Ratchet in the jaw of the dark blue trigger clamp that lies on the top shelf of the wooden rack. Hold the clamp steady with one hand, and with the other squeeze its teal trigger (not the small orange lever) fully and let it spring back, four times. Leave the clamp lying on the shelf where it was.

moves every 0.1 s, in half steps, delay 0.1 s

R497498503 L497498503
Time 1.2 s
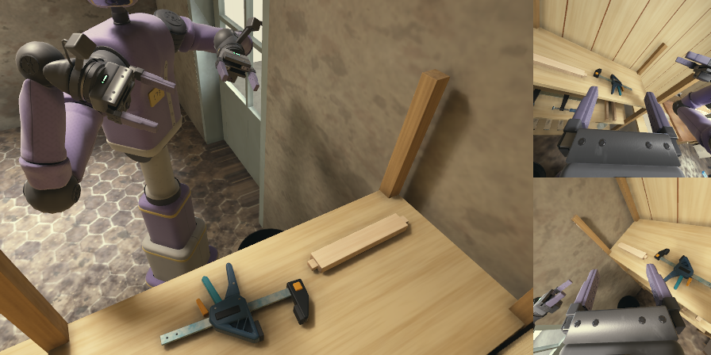C544 R464572366594532491479535409068e408609355 L489590423526511404414457472068e481606520

R497502503 L497502503
R497510503e500512500 L497512503e501504502
R499522504e501524498 L499524504e503512505
R499534504e502536499 L499534504e503522505
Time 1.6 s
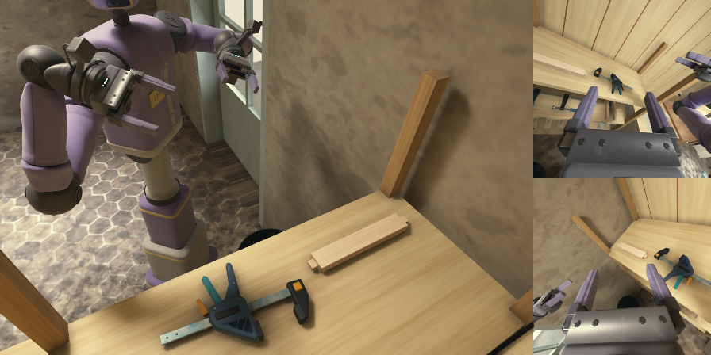C544 R464575366594532491479536409068e408612355 L489593423526511404414457472068e481608520

R497544503e503546503 L499542504e501530504
R497548503e503552505 L497548503e499536504
R497542505e503546503 L497544503e501534502
R497538505e502540501 L497538503e502532501
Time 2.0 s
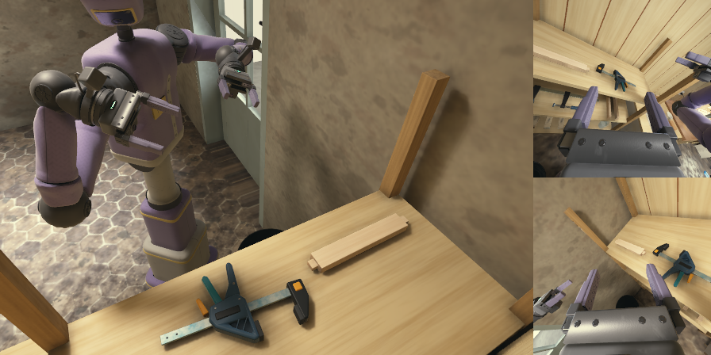C544 R464584366594532491479536409068e408620356 L489602423526511404414457472068e481613521

R497534503e501536498 L497534503e504526501
R499536504e501536498 L497536503e505518503
R499538504e501538498 L499538502e505516505
R497538503e500540500 L499540502e503520503
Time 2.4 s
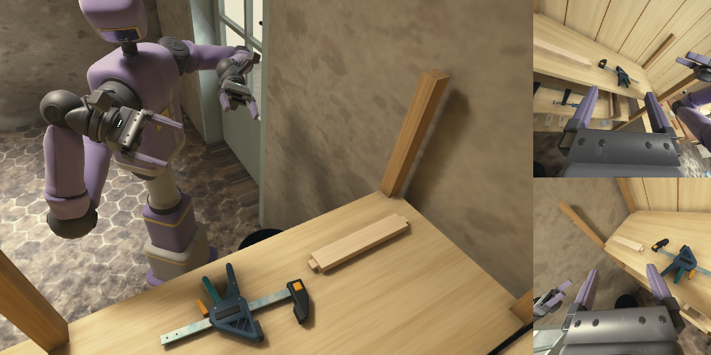C544 R464594366594532491479536409068e409631356 L489612422526511404414457472068e481620522

R497536503e500538500 L499536504e503524503
R497536503e502538499 L499536504e502528501
R497538503e502540499 L499540504e502536501
R497540503e502542499 L499544502499500502500e502542499
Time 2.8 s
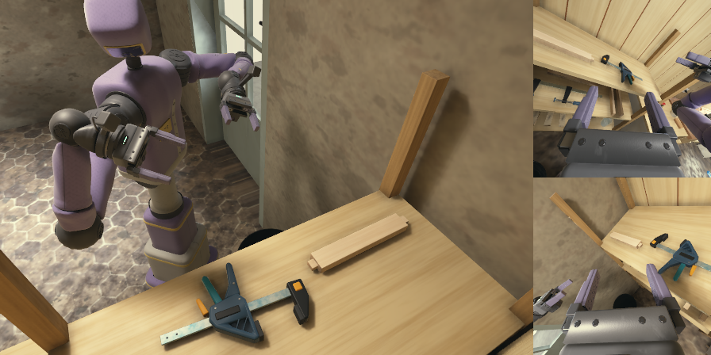C544 R464602366594532491479536409068e409640356 L490621422526511404414457472068e482627523

R497540503e501542498 L499544502e502544499
R499542504e500542500 L499544502e502544499
R499538504e501538498 L499540502e502542499
R497528503e500528494 L499532504e505534497
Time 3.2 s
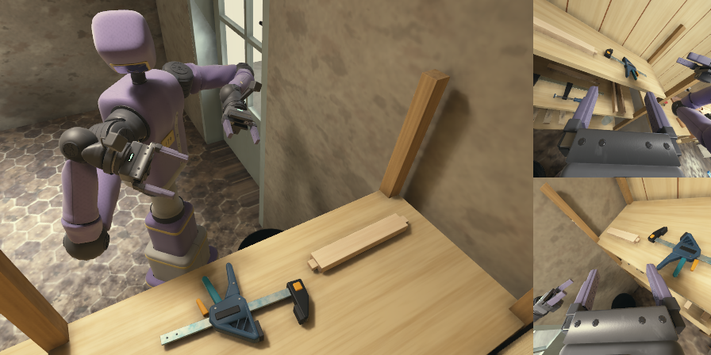C544 R464612366594532491479536409068e409649356 L490631422526511404415456472068e482637523

R497516503e500516494 L499520504e504522499
Le502510499
hold
R497500503
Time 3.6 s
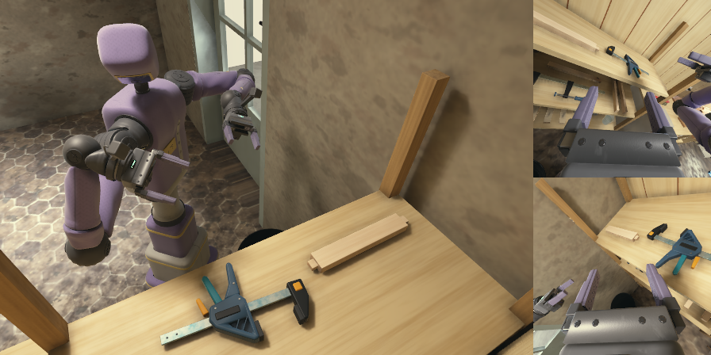C544 R464614366594532491479536409068e409651355 L490633422526512404415457472068e483640523

hold
hold
R506494487504508509469
R512490470505516520500
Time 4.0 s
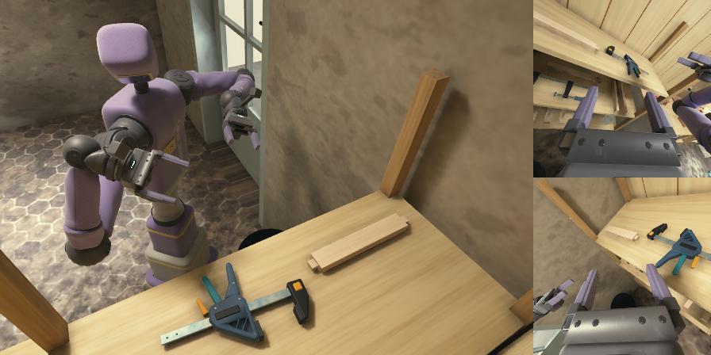C544 R464613364593535489476536410068e408649354 L490633422526511404415456472068e483640523

R514494464508520525500
R514500462507524527500
R514506464507526527500
R515512467508526525500
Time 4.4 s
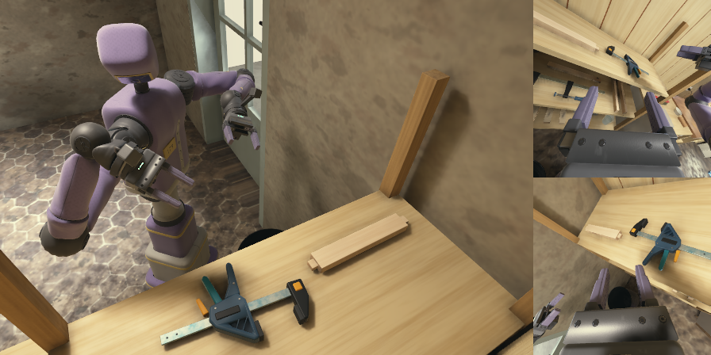C544 R468614356581554477454534418037e402634352 L490633422526511404415456472068e483640523

R515520469508526525500
R514526471506528524500
R515532475506528522500
R516536477508528523500
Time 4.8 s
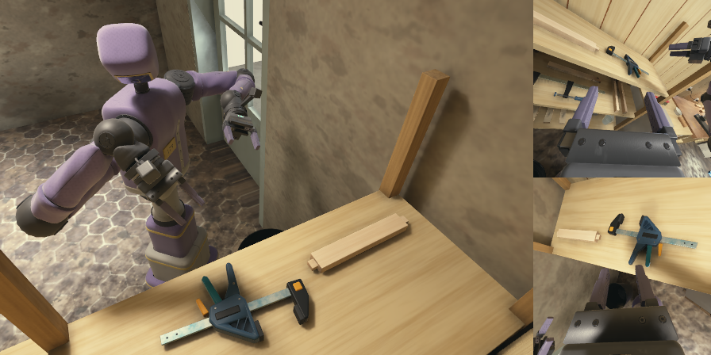C544 R472620348563569465432527432037e398619353 L490633422526511404415456472068e483640523

R516540479508528523500
R517544482506528522500
R521548485507528520500
R523550485509528521500
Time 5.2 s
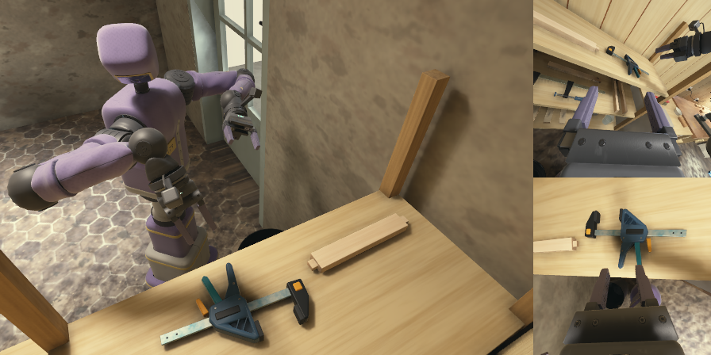C544 R477630343542581458416517449037e403605357 L490633422526512404415456472068e483640523

R524550488511528522500
R527548491509528521500
R527542493507526519500
R524534494508520517500
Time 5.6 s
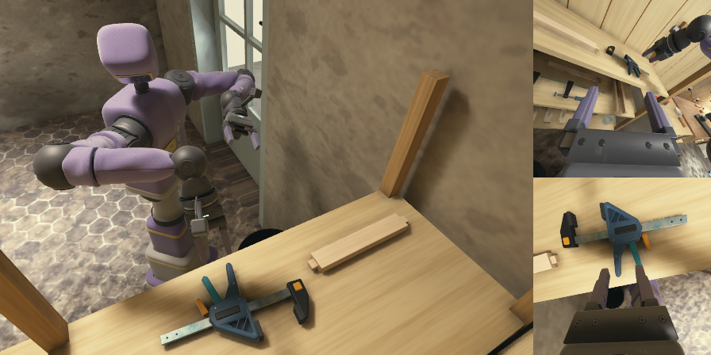C544 R483640340519589458405506469037e417597361 L490634422526512404415456472068e483640523

R519522499505514512500
R512512501504510507500
R504506501
R499502502500502500500
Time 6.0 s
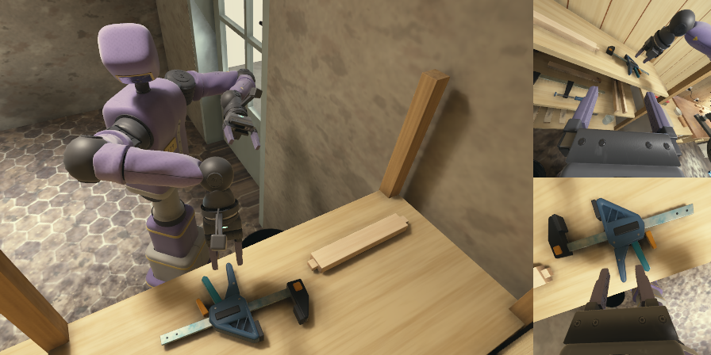C544 R487644339509591460403500477037e425596363 L490633422526511404415456472068e483640523

R499500502
R499500502500500500500
hold
R497498503
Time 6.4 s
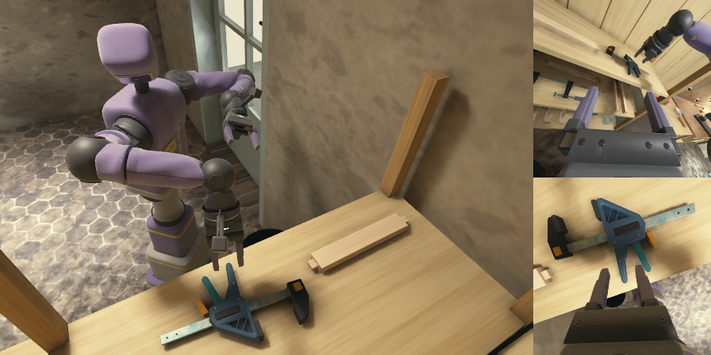C544 R487644339509591460403500478037e426596363 L490634422526512404415456472068e483640523

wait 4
R497498505
R495496505
hold
hold
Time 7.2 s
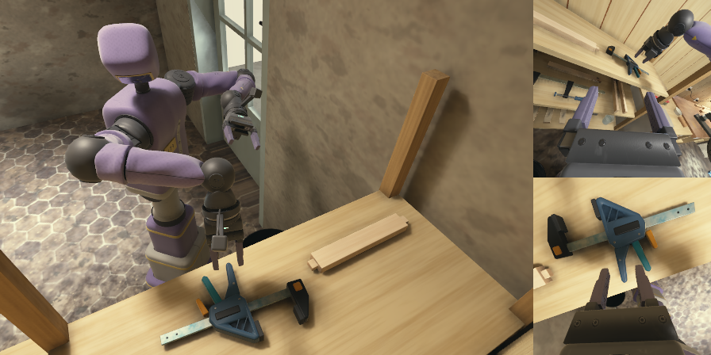C544 R486644340509591460403500478037e426596363 L490634422526511404415456472068e483640523

hold
R494524513
R492548523
R490552520
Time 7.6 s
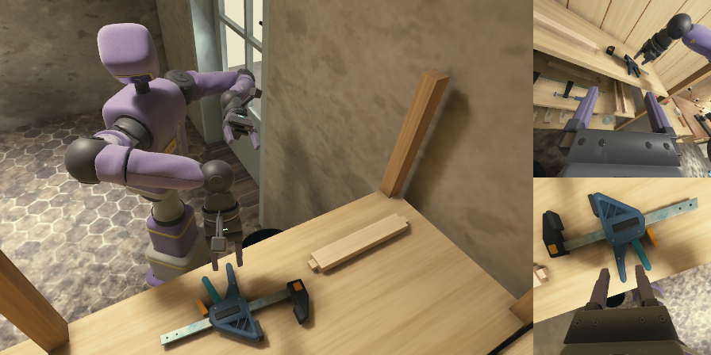C544 R486650342509591460403500478037e425597362 L490634422526512404415456472068e483640523

R492546516
R495540511e513518491
R497534505
R497526503
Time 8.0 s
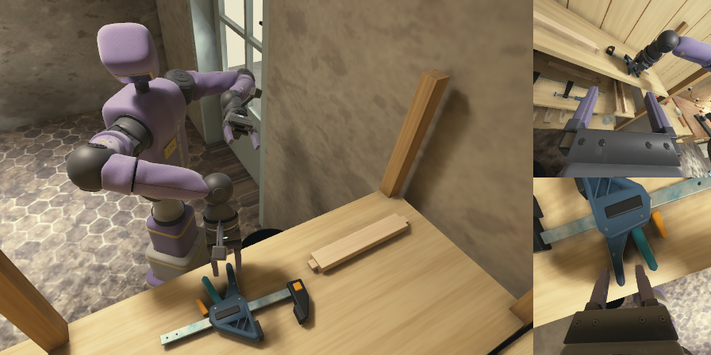C544 R485659344509591460403500478037e426600361 L490633422526511404415456472068e483640523

R497518503
R497508503
hold
hold
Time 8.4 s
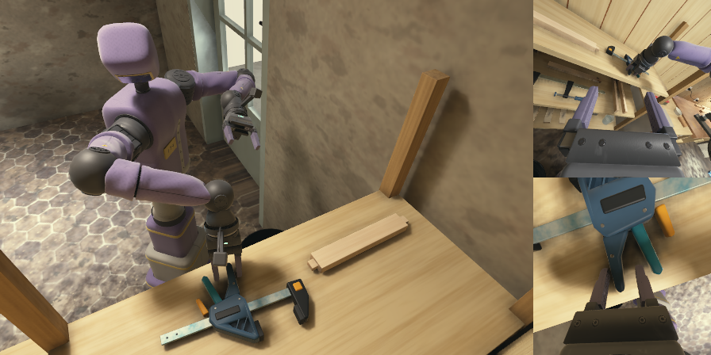C544 R485662344509591460403500478037e427601360 L490634422526511404415456472068e483640523

R497498503500500500463
hold
hold
hold
hold
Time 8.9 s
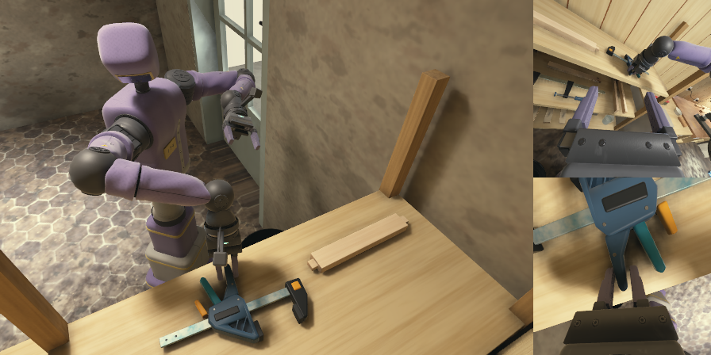C544 R485662344509591460403500478021e427601360 L490634422526511404415456472068e483640523

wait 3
R492498508500492500500 L525504476510496503486
R485498517500482500500 L551510449518490503500
R484498523500476500500 L562514438524486502500
R480498528500472500500 L562516440528482503500
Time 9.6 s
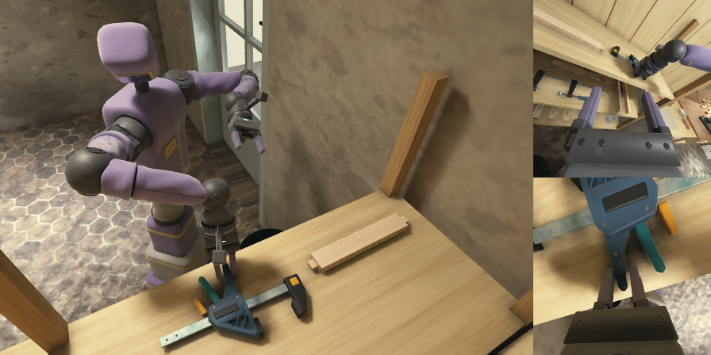C544 R483662346513591461405500469021e423601359 L498635415530521407417458464054e489636511

R481498534500468500500 L553514448529480501500
R481498540502468501500 L542512459531480502500
R490498547502468501500 L532512467531480502500
R499498549500470500500 L522512473531478502500
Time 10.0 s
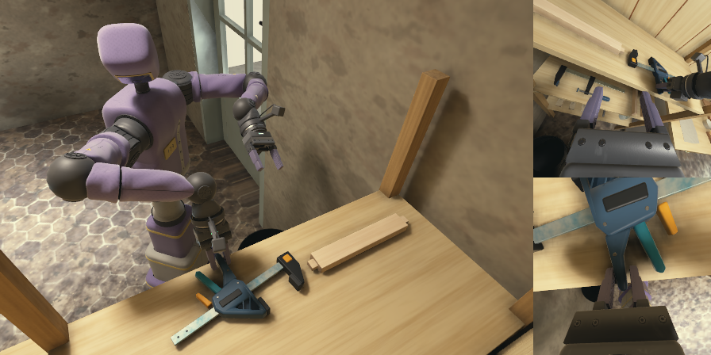C544 R480662353522591465415500447021e417602358 L509639403541541419424467444054e494628495

R512498549500470500500 L517510476529478501500
R524498548500470500500 L512512476529478499500
R529498545500474500500 L511514476529478499500
R531498537500478500500 L509514473529480499500
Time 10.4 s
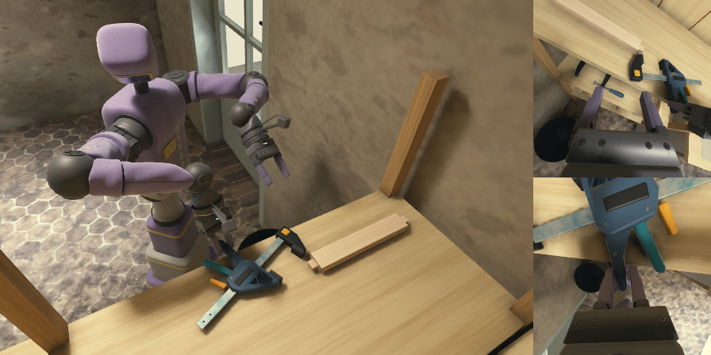C544 R484662363529591471429500429021e421600359 L513642396553558438435482427054e493622479

R530498529500482500500 L509512473527482501500
R523498523501486498500 L506510477521484499500
R511498513 L505508483515490498500
R502498507 L503506488511494499500
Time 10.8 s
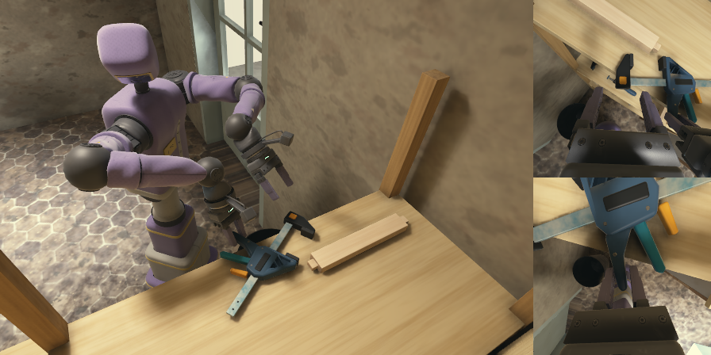C544 R490662368532591475439500421021e426598361 L516645390560568457445496417054e488618465

L499502496
L498500499502498501500
hold
hold
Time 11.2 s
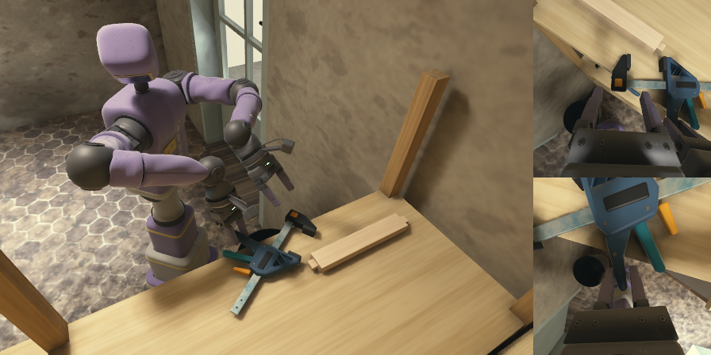C544 R490662368532591474438500421021e426598362 L516646388561570462447500415054e487618463

hold
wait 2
L496498507
hold
L497498505
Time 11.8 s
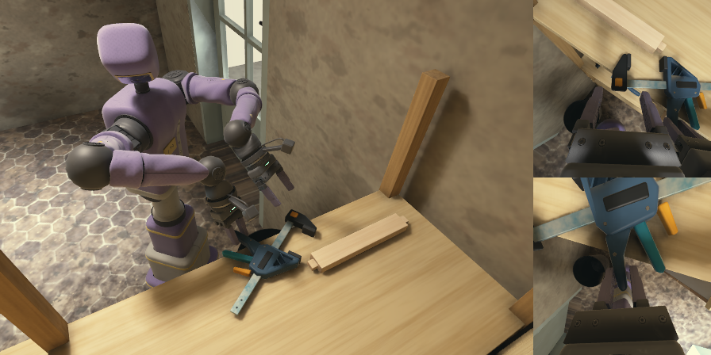C544 R490662368532591474439500421021e426598361 L516646388561570462447500415054e487618463

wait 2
L511518499500496500500
L525540492499492498500
L530546489499490498500
L530542489500492500500
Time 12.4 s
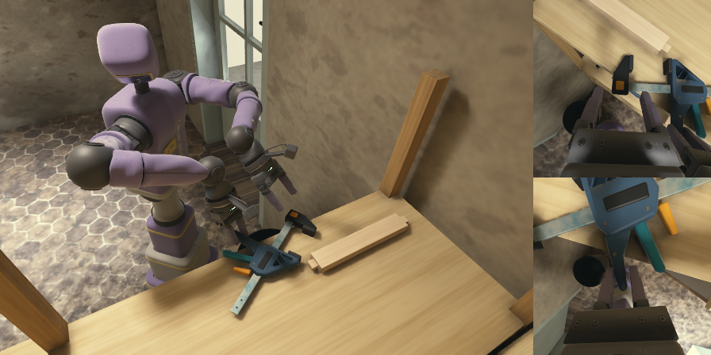C544 R490662368532591474439500421021e426598361 L520652386563569464450500413054e486622459

L527534493500496500500
L522526494
L516518496
L509512498
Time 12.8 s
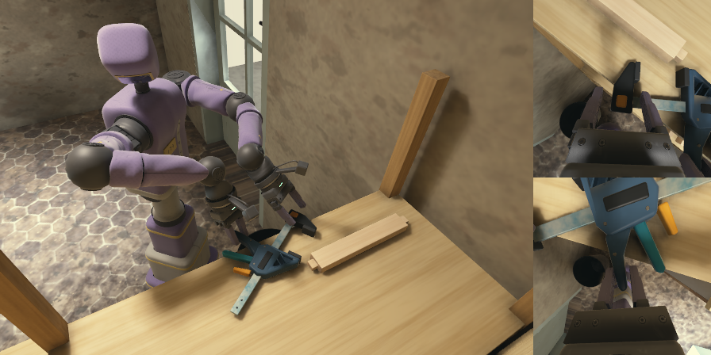C544 R490662368532591474439500421021e426598361 L526659383563569466453500412054e484626455

L503506503
hold
hold
L497498505498498499460
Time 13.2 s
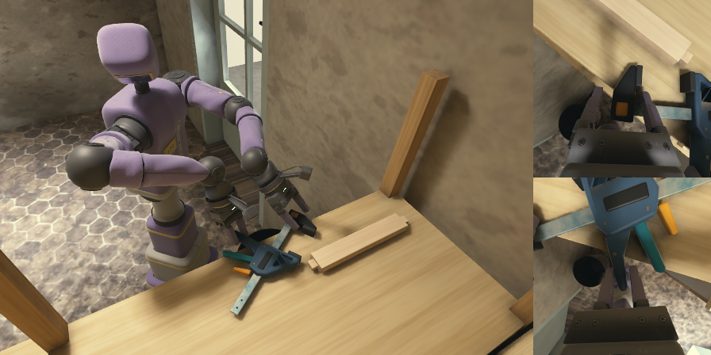C544 R490662368532591474439500421021e426598361 L527660383564569466452500412054e484627455

L497498505498498499460
L497498505500500500460
L497498505500500500460
L497498505500500500462
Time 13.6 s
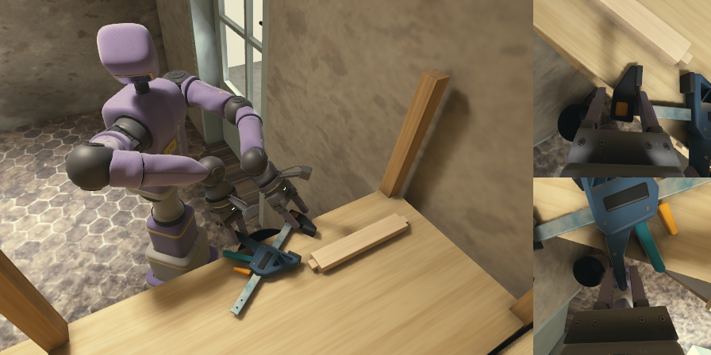C544 R490662368532591474439500421021e426598361 L527660383564569466453500412038e484627455

L498498506
hold
hold
R497498503500500500514
hold
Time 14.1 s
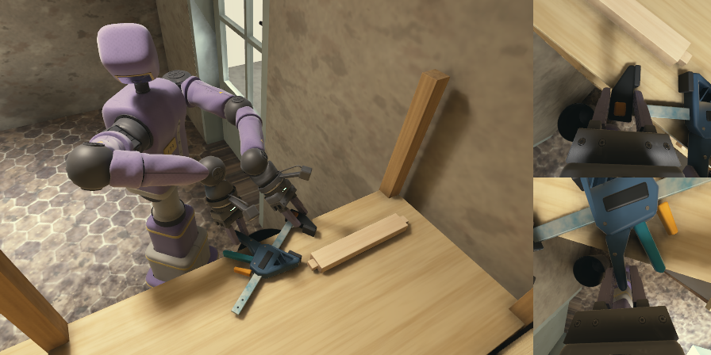C544 R491662368533591475439500421021e426598361 L527660383564569466453500412033e483627455

hold
hold
R497492503
R497480503
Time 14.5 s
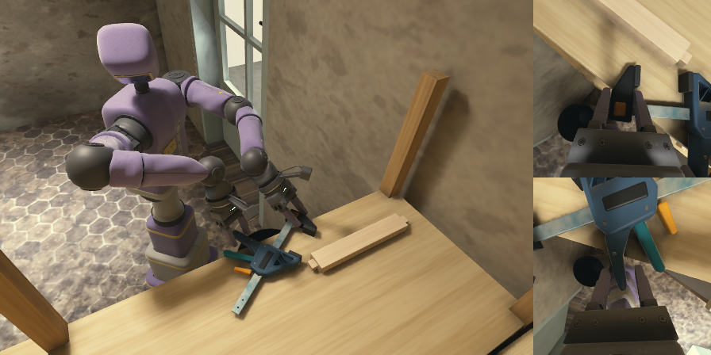C544 R490661368533591475439500421035e426598362 L527660383564569466453500412033e483627455

R497470503
R497460503
R502462494500498500500
R510476478500494500500
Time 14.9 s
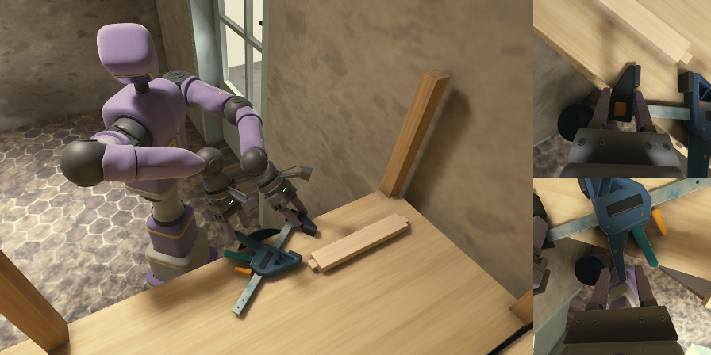C544 R491654368533591475439500420035e423596362 L527660383564569466453500412033e483627454

R515486469499490498533
R515488469499490498500
R511490476499492498500
R506494485498494499500
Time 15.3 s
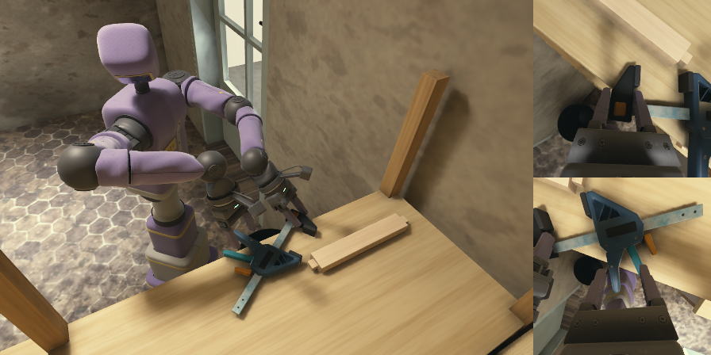C544 R494651361536591477445501416063e423598361 L527660383564569466453500412033e484627455

R502496492498496499500
R501496498
hold
hold
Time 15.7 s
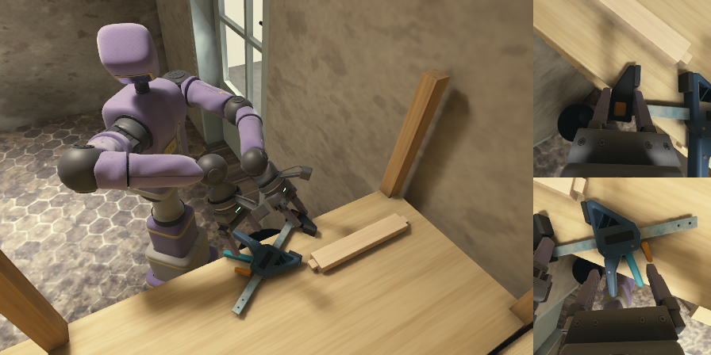C544 R495651359536590477447500415068e423599360 L527660383564569466453500412033e483627455

R497498503
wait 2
R495508509491498504500
R492516516483498508500
R491516516483498508500
R494514515486498507500
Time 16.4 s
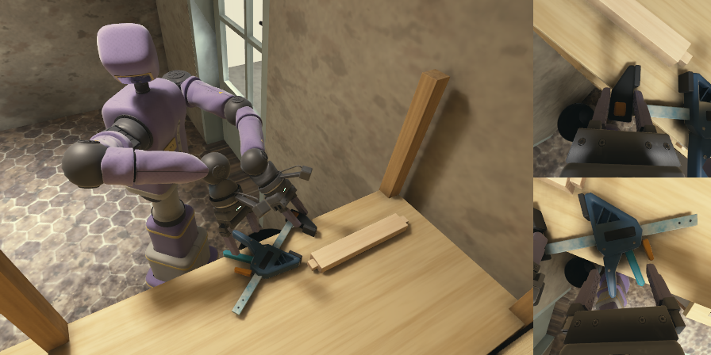C544 R494654361533589469448490415068e426596363 L527660383564569466453500412033e483627454

R495518509490498506500
R495520503
R492516498
R491510495
